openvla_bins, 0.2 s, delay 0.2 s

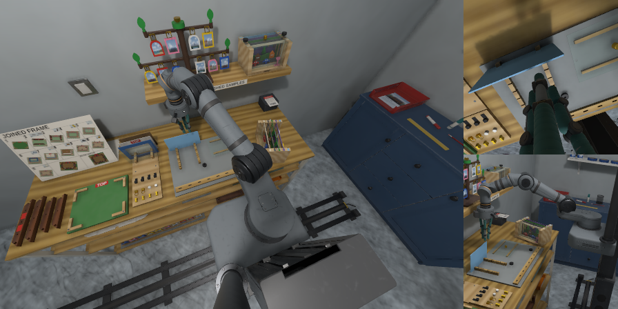R -261 -144 894, 0 54 84, 76 -55 35, 21. Camera 863, 0 -54 -84

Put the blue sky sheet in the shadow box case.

122 134 136 127 126 124 42
